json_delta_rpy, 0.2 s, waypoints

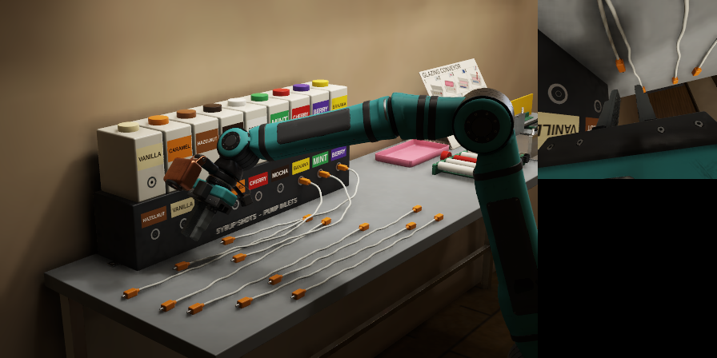R 791 294 84, 20 62 -76, -95 30 -1, 25. Camera -175 1549 700, 49 -82 -30, -86 -51 -2

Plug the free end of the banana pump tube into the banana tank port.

{"arm": {"position": {"x": 3.5, "y": 0.2, "z": -4.0}, "rotation": {"roll": 0.2, "pitch": -0.1, "yaw": 0.0}}}
